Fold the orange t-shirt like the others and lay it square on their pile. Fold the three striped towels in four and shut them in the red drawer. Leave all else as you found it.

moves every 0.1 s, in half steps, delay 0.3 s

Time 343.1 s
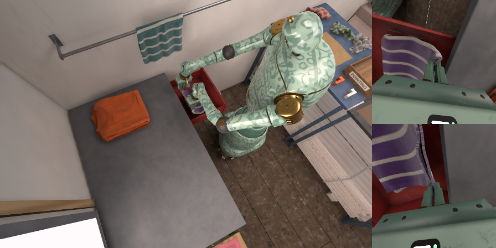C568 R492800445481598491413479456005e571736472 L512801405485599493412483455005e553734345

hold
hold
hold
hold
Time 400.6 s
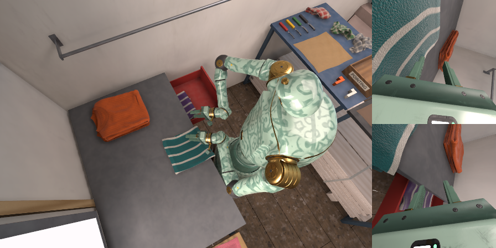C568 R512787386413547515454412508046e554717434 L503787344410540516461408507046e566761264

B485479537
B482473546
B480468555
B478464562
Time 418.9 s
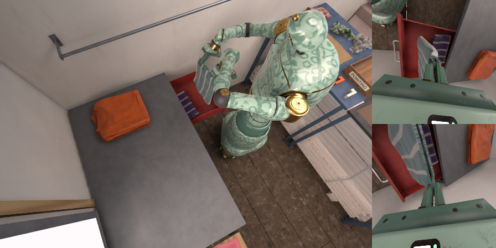C568 R528756466451584477425445464006e607736521 L547755427473595487414470459005e545695364

R519544509505494493500 L528544514505494491500
R519546509505496493500 L526546513505496491500
R519544509503496494500 L524544513505496491500e510548503
R513526506 L515526508
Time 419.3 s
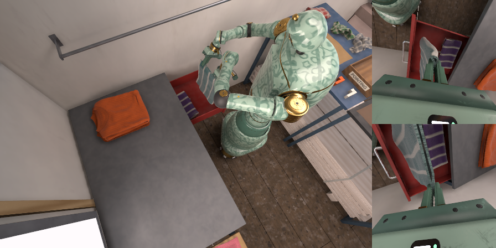C568 R532765469458588477423452458006e612737522 L553765430481598489415478453005e546702367

hold
L502500500502500500500
hold
R500500500
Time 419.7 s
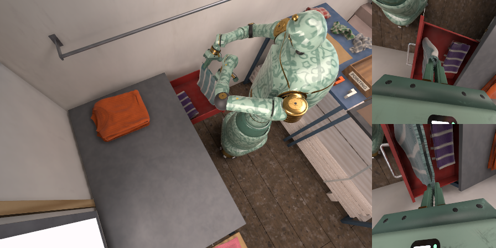C568 R535771470461589477423454456006e614739522 L557771432485598491415482451005e548709367

hold
hold
hold
L500498498
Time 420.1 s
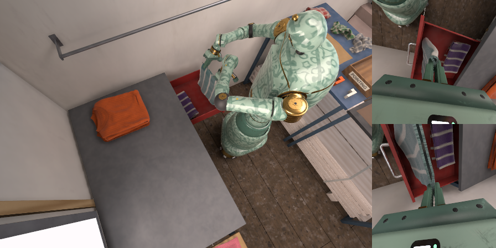C568 R534771470461589477423454456006e614739522 L557771432485598491415483451005e548709367

hold
hold
hold
hold
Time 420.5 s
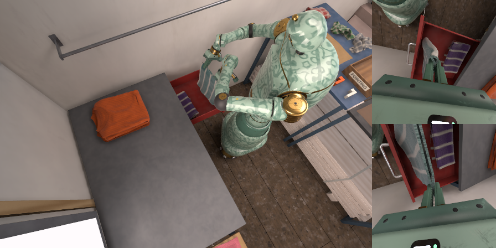C568 R535771470461589477423454456006e614739522 L556771432485598491415483451005e548709367

hold
hold
hold
hold
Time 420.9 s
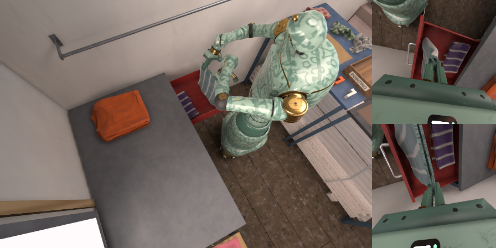C568 R535771470461589477423454456006e614739522 L556771432485598491415483451005e548709367

hold
hold
hold
hold
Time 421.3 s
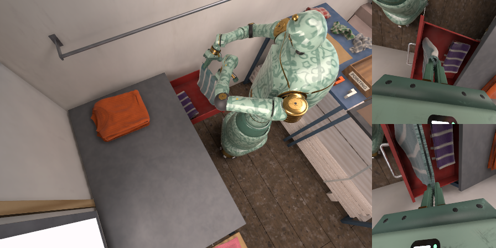C568 R535771470461589477423454456006e614739522 L556771432485598491415483451005e548709367

hold
hold
hold
hold
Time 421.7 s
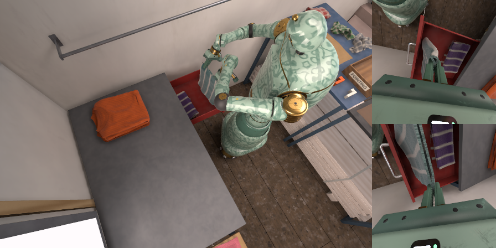C568 R535771470461589477423454456006e614739522 L556771432485598491415483451005e548709367

hold
hold
hold
hold
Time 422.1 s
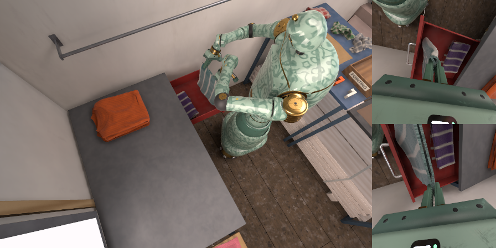C568 R535771470461589477423454456006e614739522 L556771432485598491415483451005e548709367

hold
hold
R495516497504504497500 L493516495500502500500
R489532493505506493500 L482532488500506500500
R482536488507506491500 L473534484
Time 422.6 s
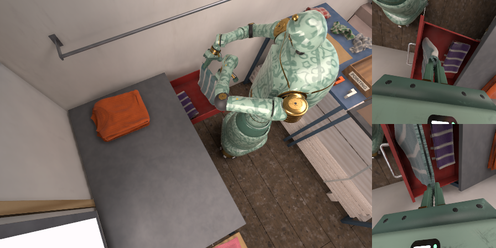C568 R535771470461589477423454456006e614739522 L556771432485598491415483451005e548709367

R478528487505504491500 L469528482502504500500
R473522484505504493500 L467522480
R467518482505502493500 L465520479500502500500
R465520481505502493500 L465520479
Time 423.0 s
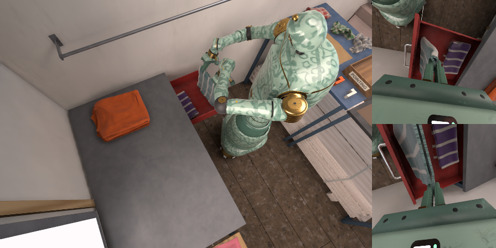C568 R531778468465592482419461457006e609741517 L551778429485599492413483454005e548714363

R465520481505502493500 L465522481
R469524482505500493500 L469524482
R474526486503500494500 L471528484502502500500
R474530486503500495500 L474530486502502498500
